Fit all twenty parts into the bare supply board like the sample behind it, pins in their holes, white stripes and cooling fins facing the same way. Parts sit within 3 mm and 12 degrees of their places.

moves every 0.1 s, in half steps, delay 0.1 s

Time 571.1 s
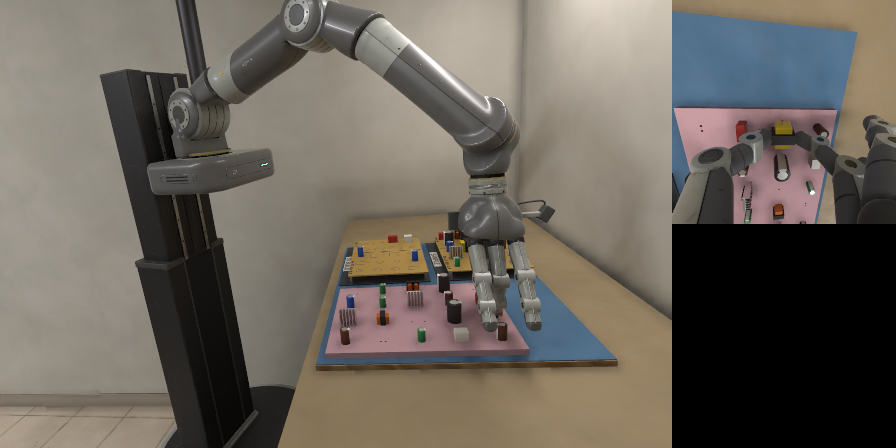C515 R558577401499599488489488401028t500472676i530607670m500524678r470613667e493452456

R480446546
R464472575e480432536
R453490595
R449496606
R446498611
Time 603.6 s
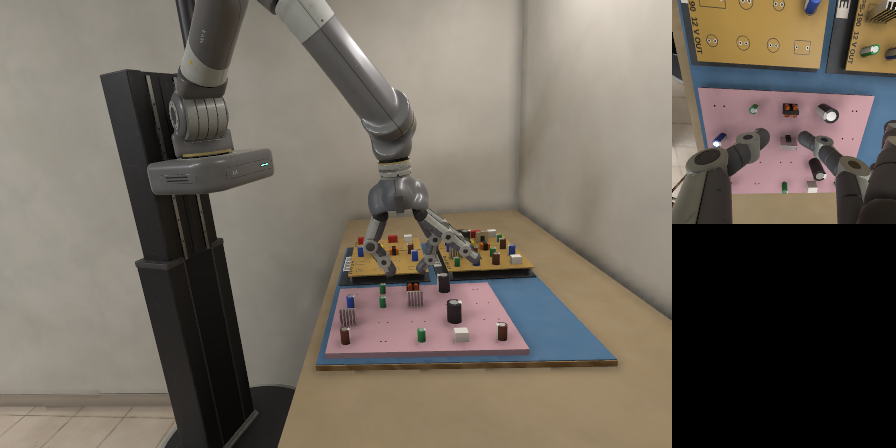C515 R527571425505600500599495489038t500469676i530625657m500529679r470625657e462426443

R504504475
R503510493
R502512500
R500510502
hold
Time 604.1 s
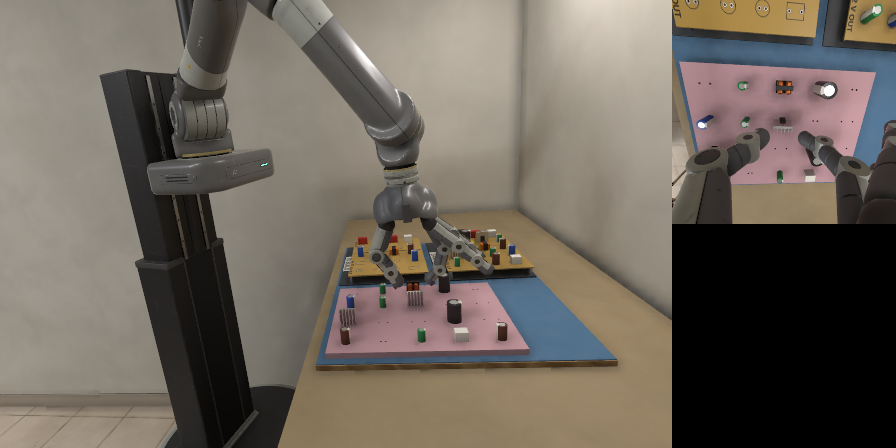C515 R528572418507600500599493489038t500469676i530625657m500529679r470625657e461430439

hold
hold
R500508500
R500518498
R500528498
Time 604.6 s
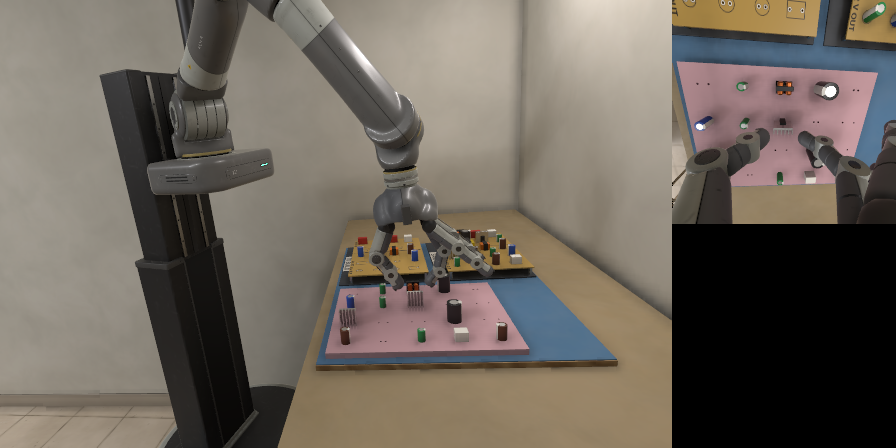C515 R528574418507600499599493489038t500469676i530625657m500529679r470625657e462430439

R500532500t500504500m500495500
R500526502t500505500m500494500
R500514502t500505500m500494500
R500508500t500505500m500496500
R500504500t500502499i500499501m500495498r500499501
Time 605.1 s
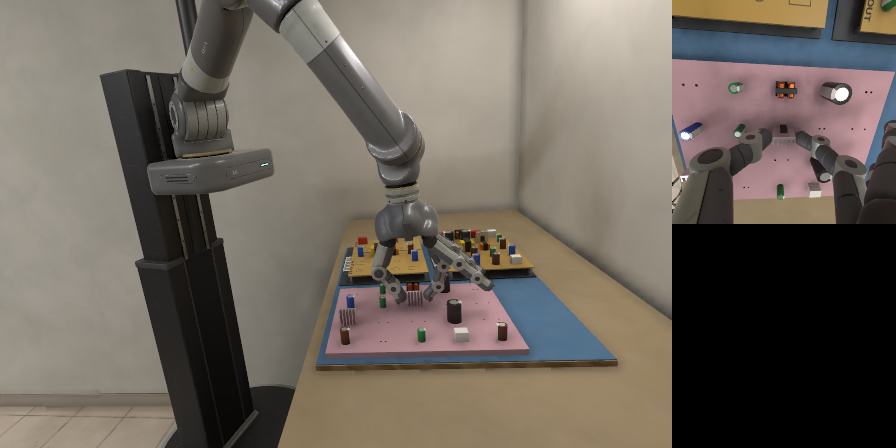C515 R528580418507600500599493489029t500472676i530625657m500524679r470625657e465434437

R500502500t500503499i500493506m500493498r500496504
Rr500493506
Rt500504499i500492506m500493498r500492506
Ri500492506r500494505
R500498500i500492506r500493505
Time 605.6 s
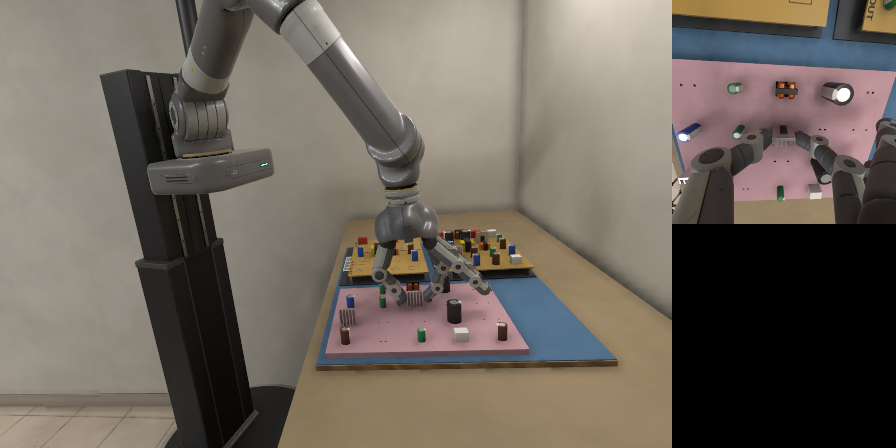C515 R528581418507600499599493489026t500473676i530618663m500523678r470618663e465435437

R500488500i500492505r500494504
R500476502i500495503r500497502
R499456506500506500500i500497502r500496502
R500444514500516500500i500497501r500496502
R501456532500538500500
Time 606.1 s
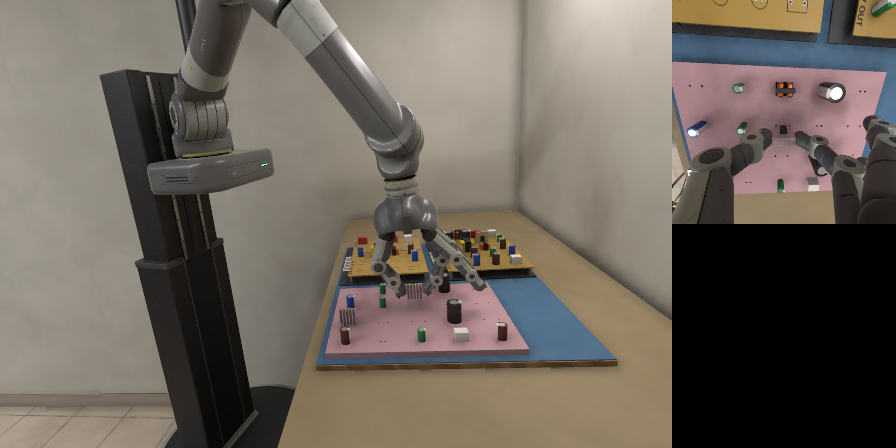C515 R528575418507600499599493487026t500473676i530608670m500523678r470611668e463431439

R501480555500560502500r500497502
R504494568500576502500
R505498574500584500500
R501500577500588500500
R501500579500590500500
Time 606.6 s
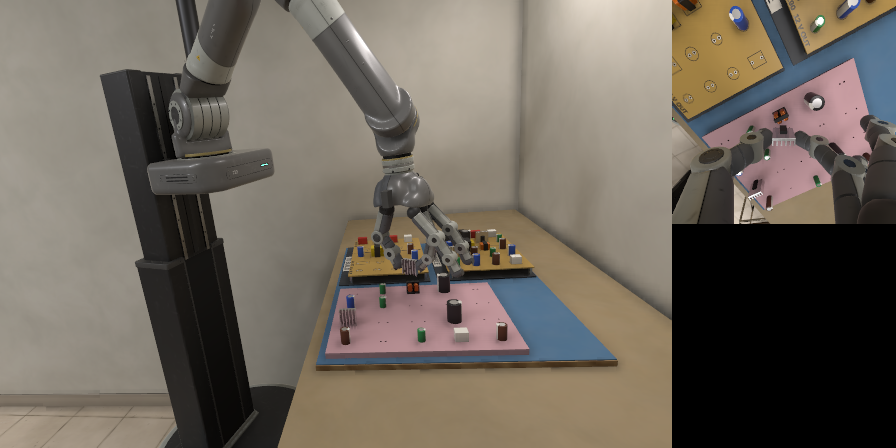C515 R529569433506600496575493435026t500473676i530605671m500523678r470606671e469421456

R503500579500590500500e534486581
R504500581500592502500e532492580
R502500583500596502500e529494584
R504498584500598500500e525496587
R503500587500598500500e523498585
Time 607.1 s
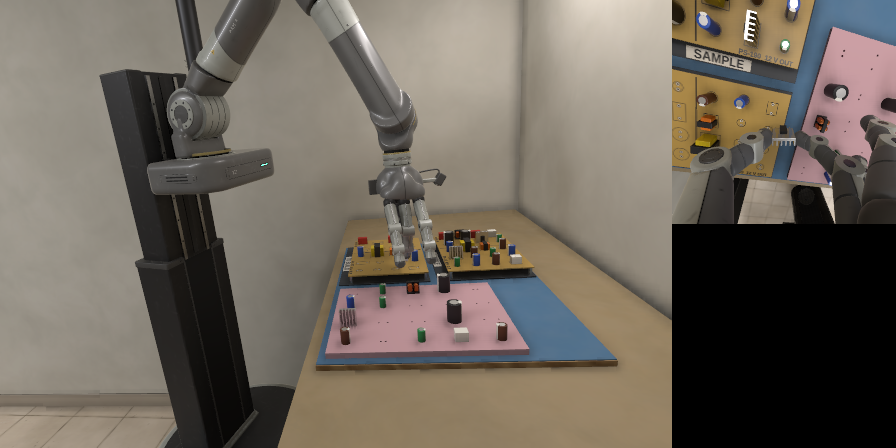C515 R530569455500600493497493400026t500473676i530605670m500523678r470605671e479418479

R503500587500600500500e518502582
R502500585500600502500e514504581
R502500585500598502500e509506578
R504500584500596500500e505506574
R504500581500594500500e502506571
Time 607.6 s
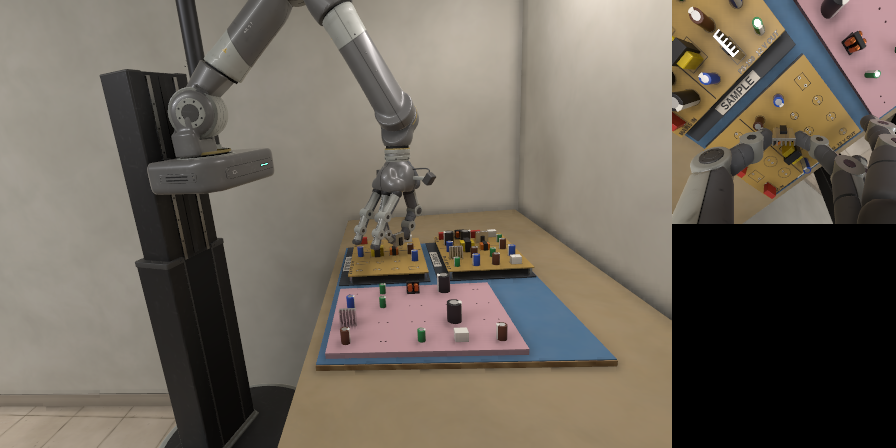C515 R530569479494600496417493445026t500473676i530605670m500523678r470605671e483418501

R502500571500582500500e498506559
R501502553500560500500e497506543
R499510531500538500500e502508526
R500520512500518500500e512514508
R500526502
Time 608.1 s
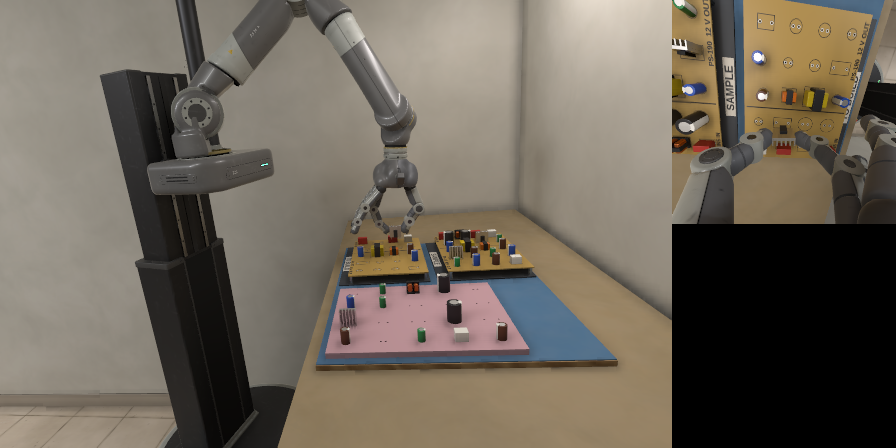C515 R531570496493600500401493509026t500473676i530605670m500523678r470605671e483420516

R502522500
R500512500
hold
R498500498
hold
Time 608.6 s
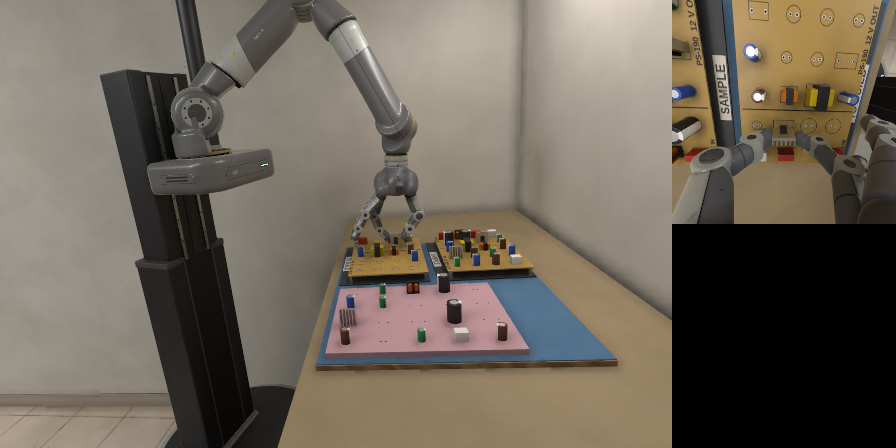C515 R531575496493600501401493511026t500473676i530605670m500523678r470605671e486423516

R500500500
hold
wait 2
R500502500
R498506500
R498508500
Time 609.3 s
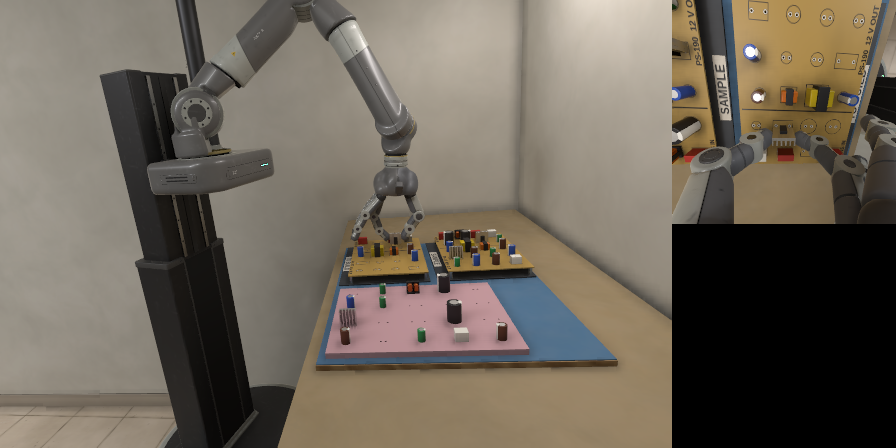C515 R531575496493600501401493511026t500473676i530605670m500523678r470605671e486423516

R500508498
hold
hold
hold
hold
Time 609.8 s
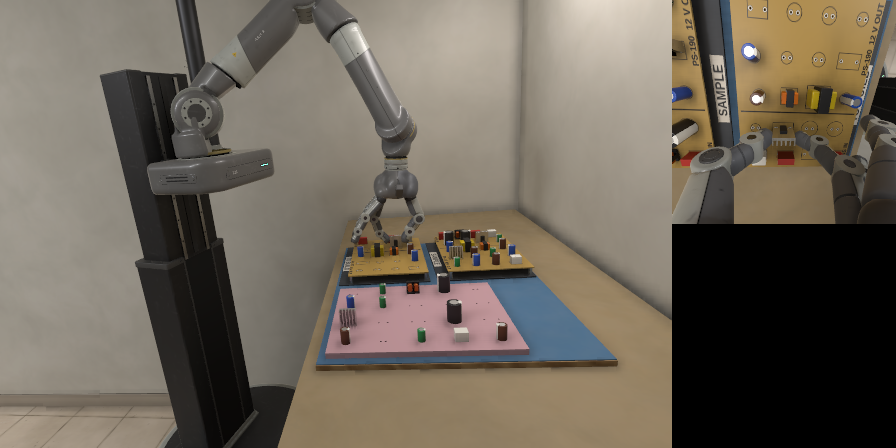C515 R531577496493600501401493511026t500473676i530605670m500523678r470605671e487424516

hold
R500504500
R500506500m500495499
R500506500t500501500m500498500
Rt500499500m500501500
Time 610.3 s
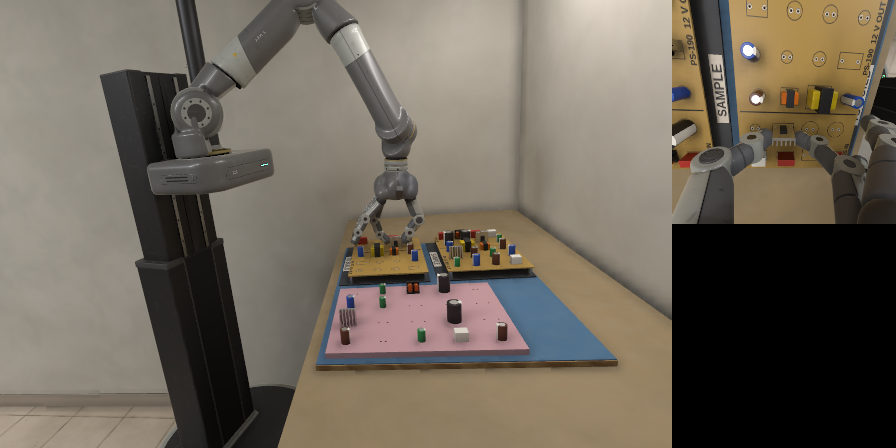C515 R531577496493600501401493511027t500474676i530605670m500523678r470605671e487424516

Rt500497500m500502500
Rt500496500m500503500
Rm500503500
Rt500499500i500505497m500503500r500504497
Ri500511494r500512492
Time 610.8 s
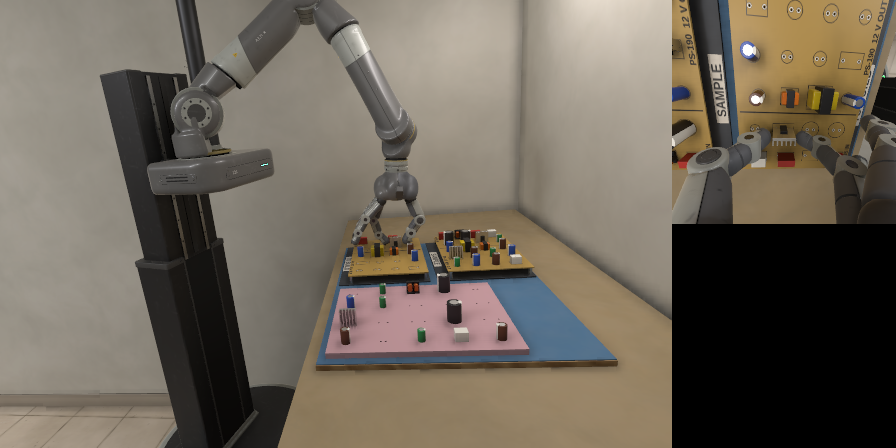C515 R531578496493600501401493511034t500470676i530605670m500527679r470606671e487425516

Ri500515490r500514490
Ri500511492r500512491
R500498500i500508493r500508493
R498488500i500505496r500505496
R498478500i500504497r500503497
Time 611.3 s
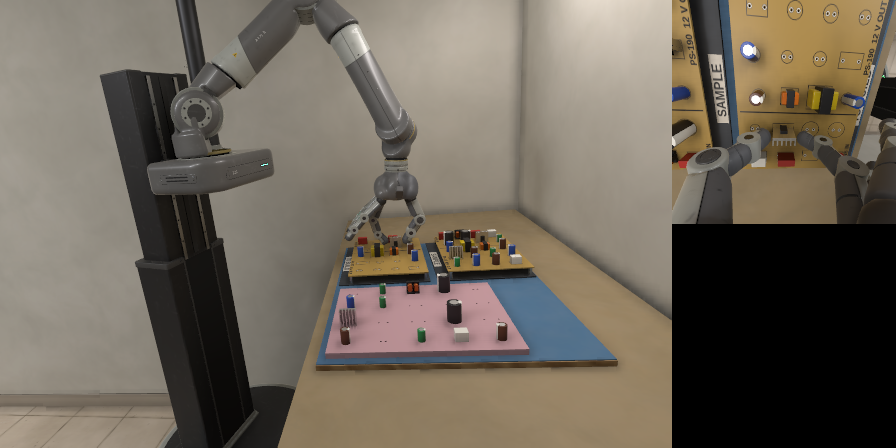C515 R531577496493600501401493511035t500470676i530622659m500528679r470622659e487425516

R500468500r500502499
R501466496t500503500m500497499r500501499
R502478477t500503499i500499501m500494498r500499501
R504492455t500503500i500499500m500497500r500499501
R509500423t500502499i500499501m500497499r500502498
